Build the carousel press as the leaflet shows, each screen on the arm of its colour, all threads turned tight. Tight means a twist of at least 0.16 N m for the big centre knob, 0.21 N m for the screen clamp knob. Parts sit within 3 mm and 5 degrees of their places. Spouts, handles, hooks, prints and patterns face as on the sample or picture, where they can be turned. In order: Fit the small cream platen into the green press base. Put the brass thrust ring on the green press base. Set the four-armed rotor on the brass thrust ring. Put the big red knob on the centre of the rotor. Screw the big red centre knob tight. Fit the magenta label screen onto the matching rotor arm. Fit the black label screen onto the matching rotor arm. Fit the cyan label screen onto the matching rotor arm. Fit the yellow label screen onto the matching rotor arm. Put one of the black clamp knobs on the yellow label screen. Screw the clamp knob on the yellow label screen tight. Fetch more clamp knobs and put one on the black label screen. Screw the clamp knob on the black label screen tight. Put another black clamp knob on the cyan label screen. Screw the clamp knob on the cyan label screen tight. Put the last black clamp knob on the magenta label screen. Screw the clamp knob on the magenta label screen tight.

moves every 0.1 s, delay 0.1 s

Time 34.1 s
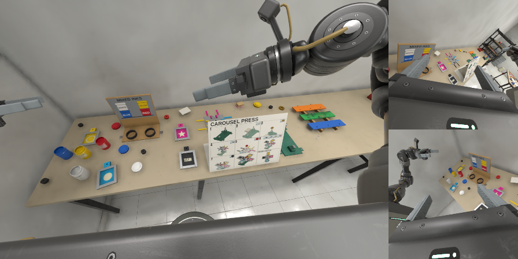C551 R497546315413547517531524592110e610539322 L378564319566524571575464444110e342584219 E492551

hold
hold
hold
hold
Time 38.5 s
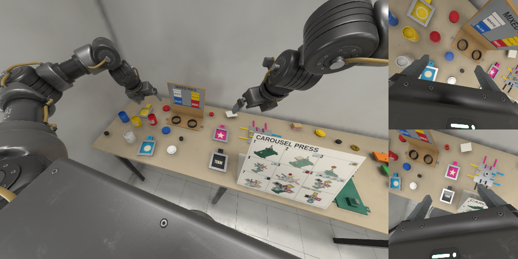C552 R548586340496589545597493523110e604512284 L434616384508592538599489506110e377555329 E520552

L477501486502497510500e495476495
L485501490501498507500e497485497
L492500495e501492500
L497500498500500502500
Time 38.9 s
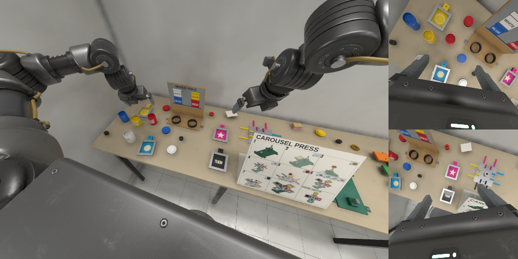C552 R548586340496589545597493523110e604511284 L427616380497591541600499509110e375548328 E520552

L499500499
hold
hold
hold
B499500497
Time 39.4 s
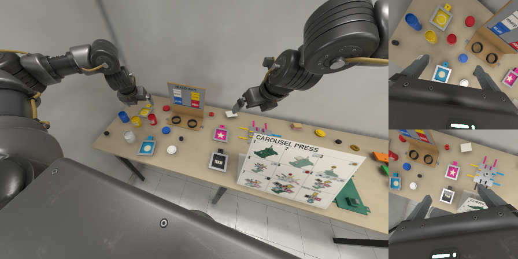C552 R548586340496589545597493523110e604512284 L426616380496591540600500509110e375548328 E520552

B497500488
B494500475
R502500498 L502499499 B490500461
R503500498501501500500 B487501450
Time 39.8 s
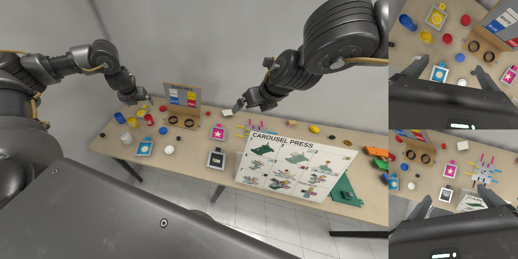C552 R548586340496589545597493523110e604512285 L427617380497591540600500509110e374548326 E520552

R503499497 L503498499 B484501440
R502499498 L502499499 B482501433
B481501427
L500500499 B480501422
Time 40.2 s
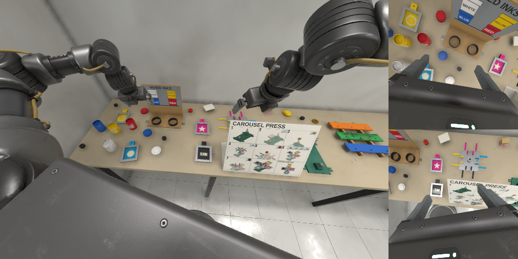C552 R548586340496589545597493522110e604512283 L427617380496591540600500509110e375548328 E520552

R500500499 B479502421
B480501424
B481501428
B483501434
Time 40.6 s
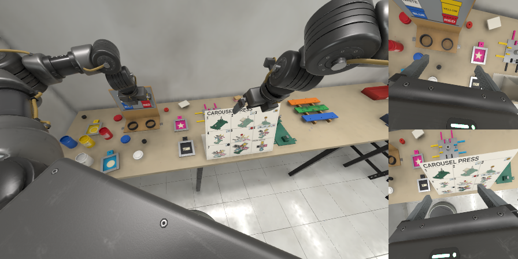C552 R548587340496589546597493522110e603512287 L427617380496591540600500509110e373548326 E520552

B485501441
R498500501 B488501453
B490501465
L498500501 B494500477
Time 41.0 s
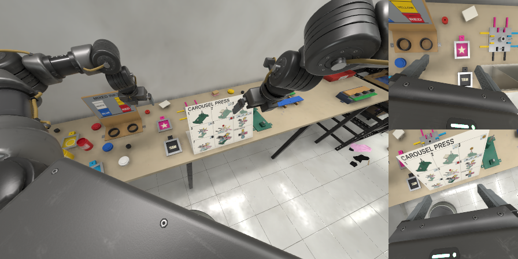C552 R548586340496589546597493522110e604512284 L427616380496591540600500509110e375548329 E520552

R498500501 L498500500 B498500489
L497500500 B507500490
R498500502 B520500477
R501501503 L502502503 B535499458
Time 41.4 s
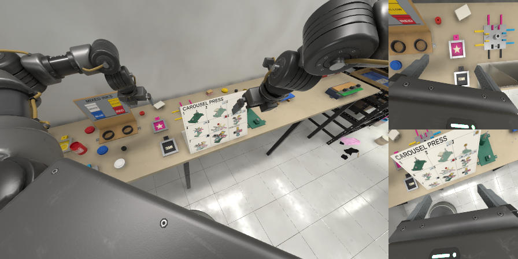C551 R548586340497589546597492522110e605512286 L427616380497591541600500509110e377548330 E520552

R506503506 B547498443
R509504506 B555497434
R508504504 L507501505 B556497433
B553497438
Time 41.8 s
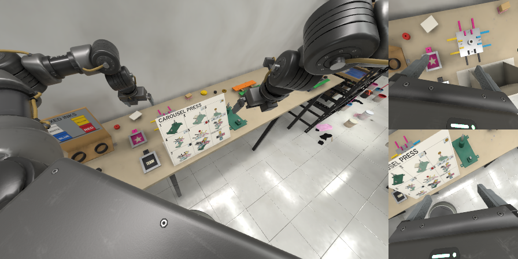C552 R548587339496589545597493522110e601511282 L427617380497592540600500508110e372548321 E520552

B546498446
L497497494 B532499462
R496497495 B517499479
R496497496 L496498496
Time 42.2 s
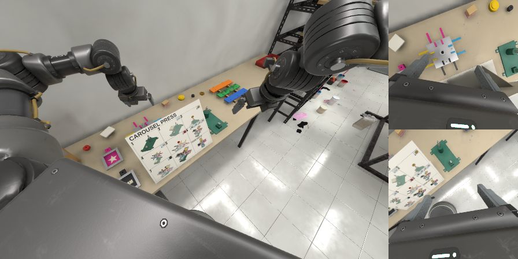C552 R548587339496589545597493522110e603512282 L427617379496592540600501509110e375548327 E520552

R495497496 L495498495
hold
hold
hold
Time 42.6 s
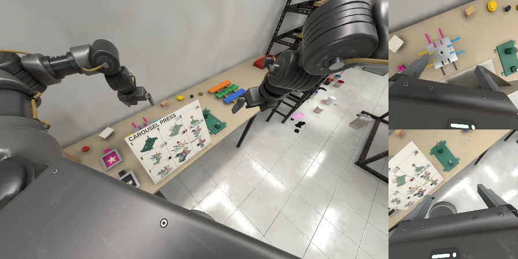C551 R548586340497589546597492522110e605512285 L427616380497591541600500509110e376548329 E520552

hold
hold
hold
L498499498500499500472
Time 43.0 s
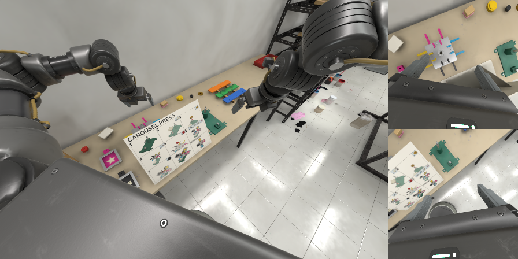C552 R548587340496589545597493522110e604512284 L426617380496591540600500509110e375548328 E520552

L495502499500496499500
L492506501500492497500e496496496
L484511501500485495500e492493492
L475514500500478492500e488493488
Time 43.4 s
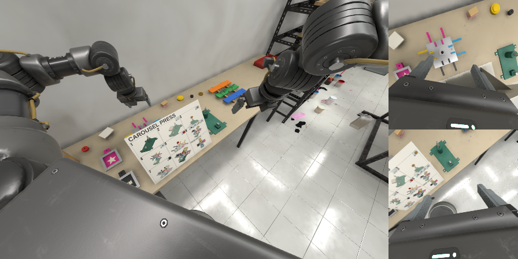C552 R548587340496589545597493522110e604512283 L423619380495592540598497520082e373547326 E520552

L468517498499473491500e484499485
L465519499500470490500e485506486
L464521499500468490500e485508485
L464522500500467490500
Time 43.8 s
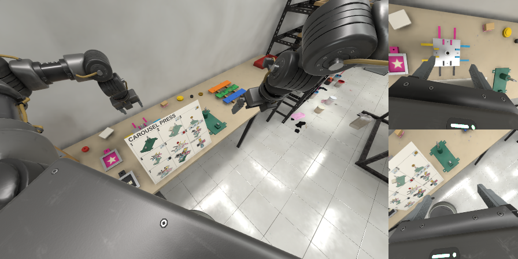C552 R548587340496589546597493522110e604512284 L412626380492593537584486552082e369547322 E520552

L465521500501467490500
L464522499501468491500
L463521499502468491500
L463521500503467491500
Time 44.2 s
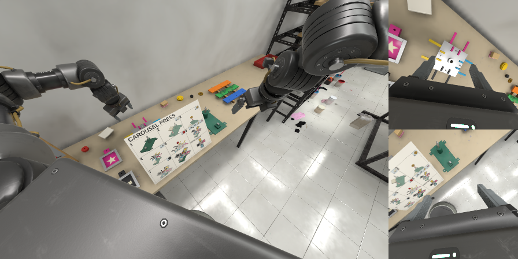C552 R548587340496589545597493522110e604512284 L395636380488594533544475586082e363552315 E520552

L464521500504467491500
L463521500504467491500
L464520500504468491500
L464521499504468491500
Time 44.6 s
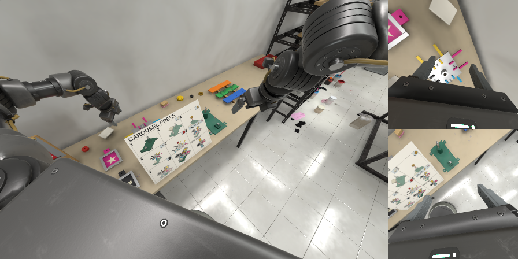C552 R548587340496589545597493522110e604512284 L380644380485594532496467594082e359556310 E520552

L465521499504468491500
L465521499504468490500
L466521500502469488500
L468520499499471485500
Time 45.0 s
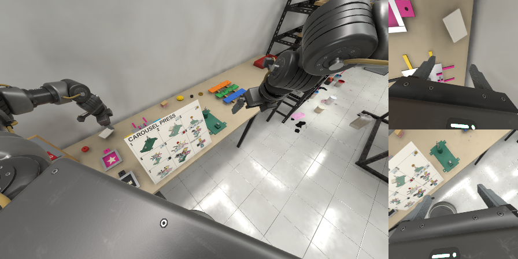C552 R548587340496589546597493522110e604512284 L365653380485595529451467581082e358558308 E520552

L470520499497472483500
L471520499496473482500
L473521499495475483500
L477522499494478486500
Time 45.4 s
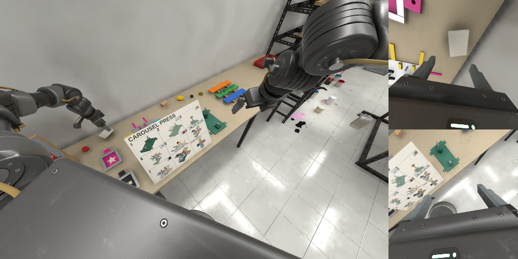C552 R548587340496589546597493522110e604512284 L355661379498598521421485560082e360561310 E520552

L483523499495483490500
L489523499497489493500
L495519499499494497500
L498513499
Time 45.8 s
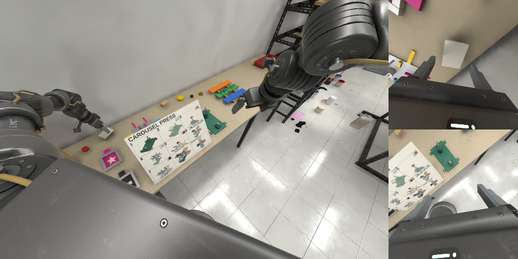C552 R548587340496589545597493522110e604512283 L348671379507598516409500541082e367570318 E520552

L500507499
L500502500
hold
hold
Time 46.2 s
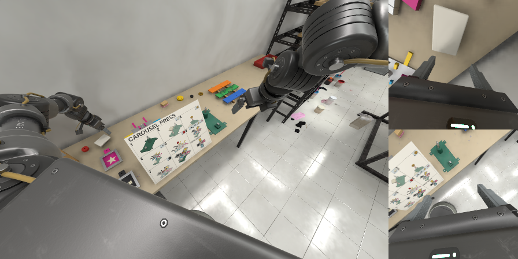C552 R548587340496589546597493522110e604512284 L348673379507598516409500541082e368572318 E520552

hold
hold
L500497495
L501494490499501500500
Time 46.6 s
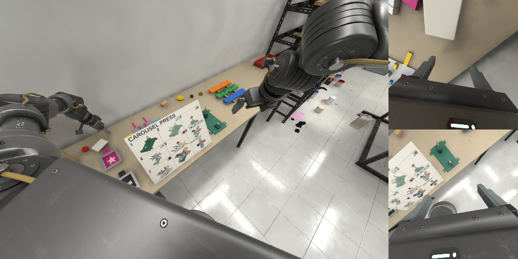C552 R548587340496589545597493522110e604512284 L348673379507598516409500541082e368572318 E520552

L501490481
L501487475500501499500
L501489472
L501495473500501500500
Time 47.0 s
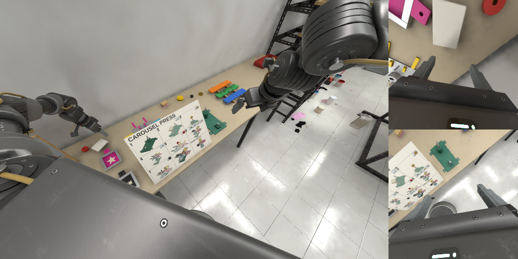C552 R548587340496589545597493522110e604512284 L348668369507599516409500542082e359565308 E520552

L500504480500501500500
L500511488
L501512495
L500509498
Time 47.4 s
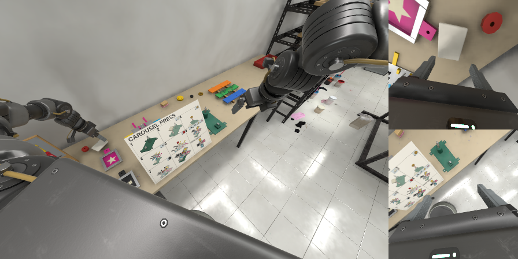C552 R548587340496589545597493522110e604512284 L348672364507599515410500543082e356564304 E520552

L500505500
hold
hold
hold
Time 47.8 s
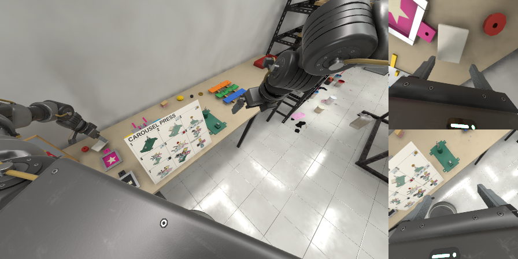C552 R548587340496589546597493522110e604512284 L348673364508599515410500543082e357565305 E520552

hold
L500500495
L500501490500499500500
L499502483500497500500
L499504480500497500500
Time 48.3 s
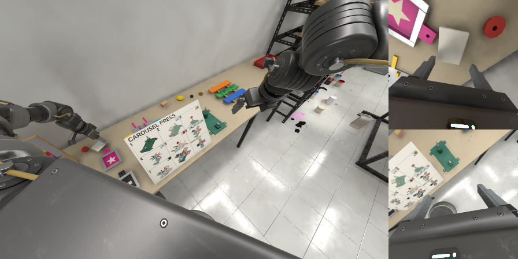C552 R548587340496589545597493522110e604512284 L348673361507599515409500542082e355564302 E520552

L499507483500498500500
L500511489500498500500
L501513495
L501513499500500500500
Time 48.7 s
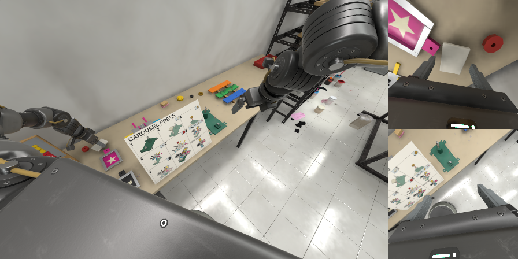C552 R548587340496589546597493522110e604512284 L348677355507599516408500539082e354564301 E520552

L500509501
hold
L500501499
hold
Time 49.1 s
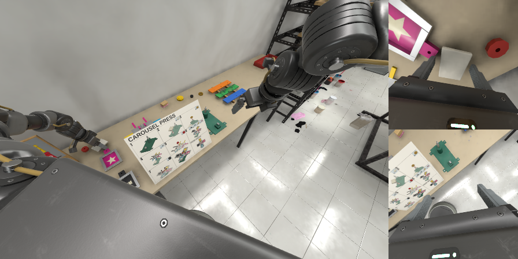C552 R548587340496589545597493522110e604512284 L348680355507599516408500539082e355566301 E520552

L500500500500500500460
L500499501500500500460
L501499501500500500460
hold
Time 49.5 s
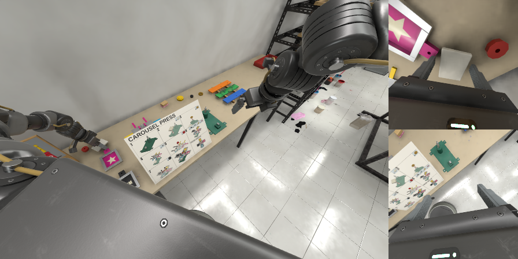C552 R548587340496589545597493522110e604512284 L348680355507599516408500539082e355566301 E520552

L500500499
hold
L500500499500500500460
L500499500500500500460
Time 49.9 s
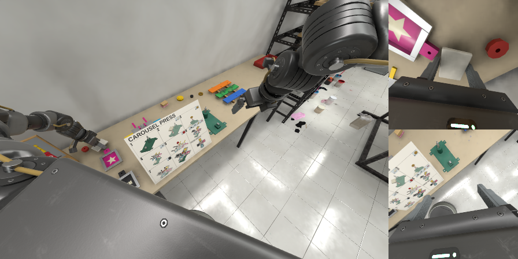C552 R548587340496589545597493522110e604512284 L348680355507599516408500539057e355566301 E520552

L500499500500500500490
L500500500500500500490
L500496500500500500490
L501490500
L501481500
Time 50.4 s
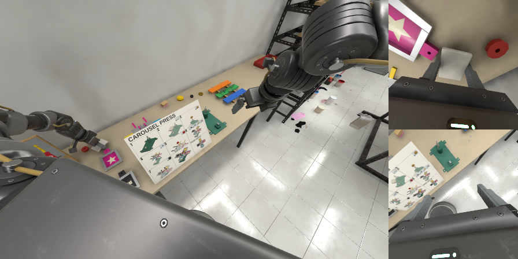C552 R548587340496589545597493522110e604512284 L348680355507599516408500539057e354565301 E520552

L500473499
L500472500
L500478499
L501488500
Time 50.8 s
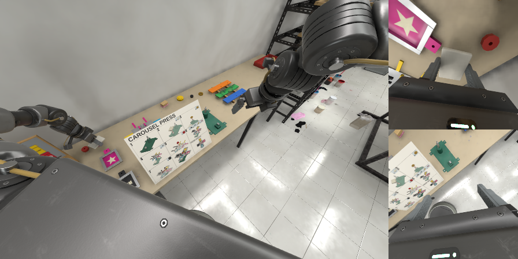C552 R548587340496589545597493522110e604512284 L348669355507599516408500539057e351560296 E520552

hold
hold
L500500500
hold
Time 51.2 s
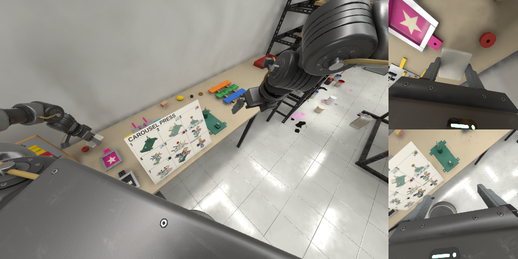C552 R548587340496589545597493522110e604512284 L348667355507599516408500539057e351559296 E520552

hold
hold
L504496501501502503500
L508492503503505506500
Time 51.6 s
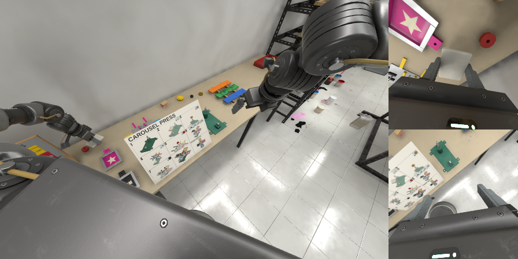C552 R548587340496589545597493522110e604512284 L349667355506599516408499540057e351559296 E520552

L516486505504509511500
L522480506505513515500
L529474509505518517500
L534471510504521517500
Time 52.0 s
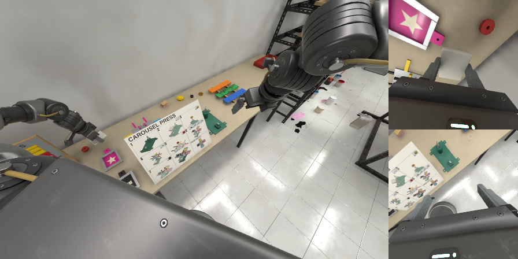C552 R548587340496589545597493522110e604512284 L357660358491597523419479555057e350557293 E520552

L537470511502523514500
L540469512500525510500
L541468512498527507500
L541469510497527506500
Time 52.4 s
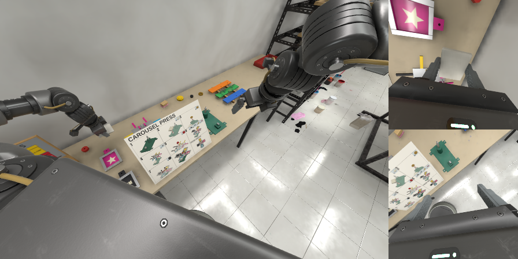C552 R548587340496589545597493522110e604512284 L373647362484595529447468578057e351556297 E520552

L537472509498524506500
L531477507498519505500
L520485505499512503500
L511492503499507502500
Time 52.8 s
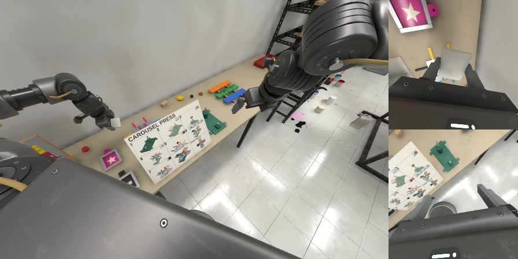C552 R548587340496589545597493522110e604512284 L385637365486594530473467590057e354557302 E520552

L504497501
hold
hold
hold
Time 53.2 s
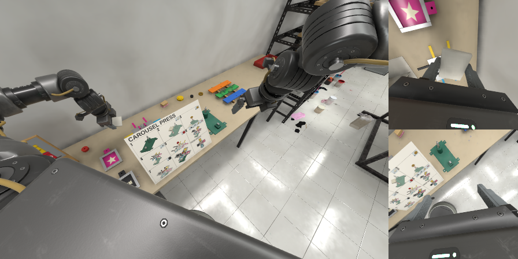C552 R548587340496589545597493522110e604512284 L386637366486594530475467591057e355557303 E520552

B500500499
B503500491
B508500476
B513500461
R505502502 L504499503 B518499450
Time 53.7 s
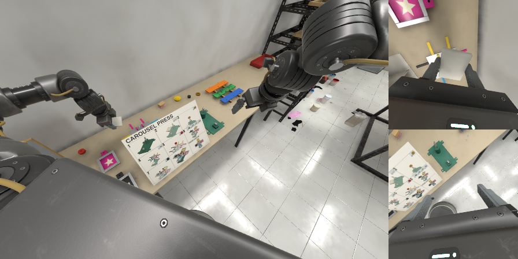C551 R548586340497589546597492522110e605512285 L387637366487594531475467591057e356557304 E520552

L505499503 B521499443
L504499502 B523499437
R502500499 B522499438
B521499440
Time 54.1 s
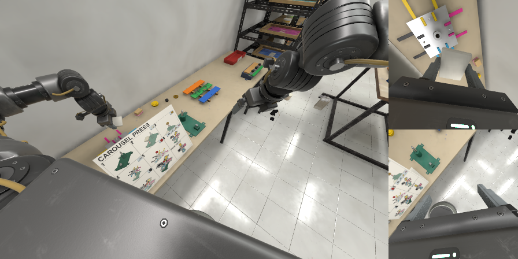C552 R548587340496589545597493522110e606512281 L386637366486594530475467591057e358557308 E520552

B517499450
R499499498 L499499498 B513500461
B508500474
R497499499 B504500490
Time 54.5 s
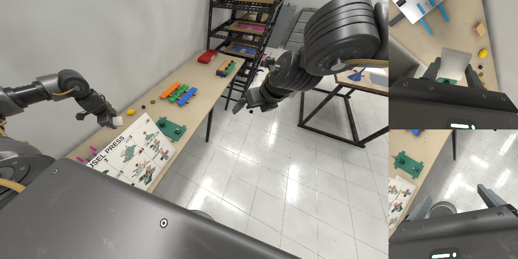C552 R548587340496589545597493522110e604512283 L386637366486594530475467591057e355557304 E520552

R496498499 L496500497 B509500505
B521500521
R499500502 L499500501 B535501539
L502502505 B546503558
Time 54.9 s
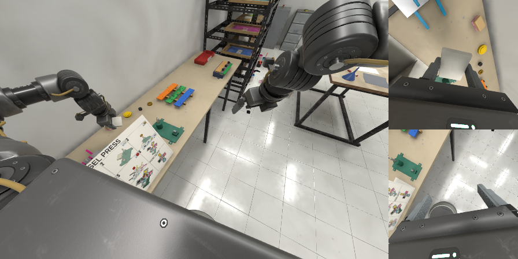C551 R548586341497589546597492522110e605512286 L386636367486594531475466591057e356557306 E520552

R501504508 L501503505 B556504569
R497502505 L498503503 B561505572
B563505573
B560505570
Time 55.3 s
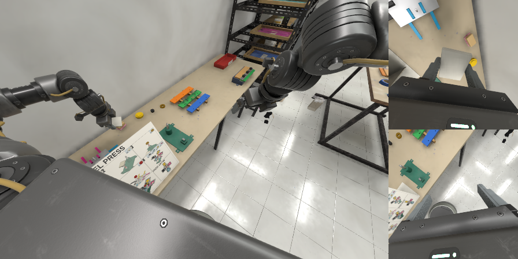C552 R547587340496589545597493522110e602512290 L385637365486594530475467591057e353557302 E520552

B553505560
B544504550
B532503534
R501498496 B518502518
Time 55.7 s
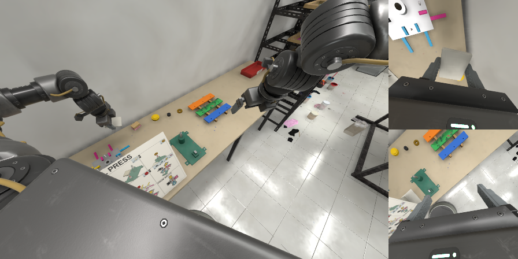C552 R547587340496589545597493522110e603512285 L386637365486594530475467591057e354557301 E520552

R502498494 L501497497 B509502500
B512502479
B523501460
R505502503 L505500504 B531500447
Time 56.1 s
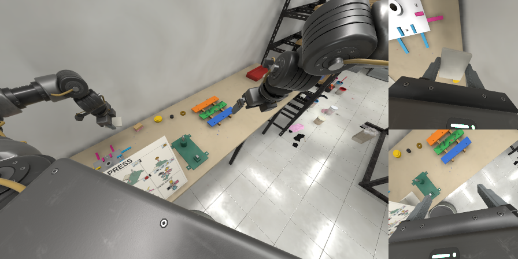C551 R548586340497589546597492522110e605512285 L386637366487594531475467591057e356557304 E520552

B533500443
B527501453
B517501469
hold
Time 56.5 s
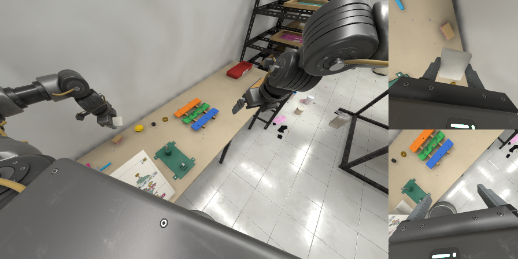C552 R548588339496589544597493522110e603512279 L386638364485595529475468591057e354557302 E520552

R493493487 L494495487
R494495489
hold
hold
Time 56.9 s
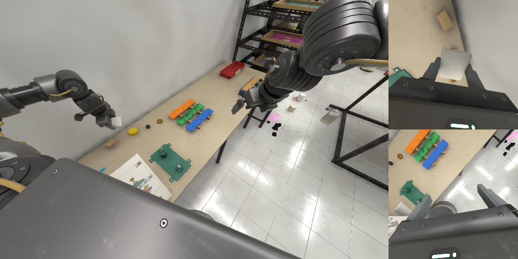C551 R548586340496589546597492522110e604512285 L386636366486594531475467591057e355557304 E520552

hold
hold
hold
hold
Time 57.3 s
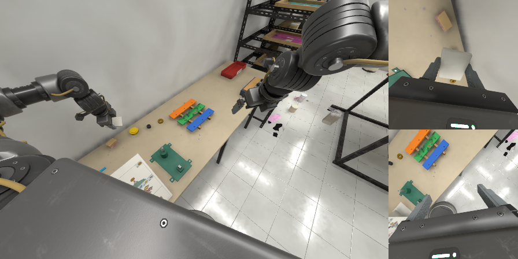C552 R548587340496589545597493522110e603512282 L386637365486594530475468591057e354557301 E520552

hold
L505500498500501500500 B500500500
L513501497499503501500
L525501491499507501500
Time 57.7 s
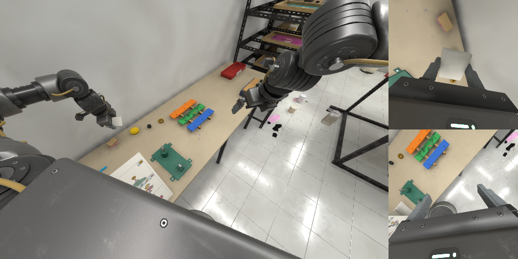C552 R548587340496589546597493522110e604512284 L387637365486594531476467591057e355557304 E520552

L536500483498511501500
L547499477498515501500
L555499476498517501500e518503527
L561500478498519501500e524500534
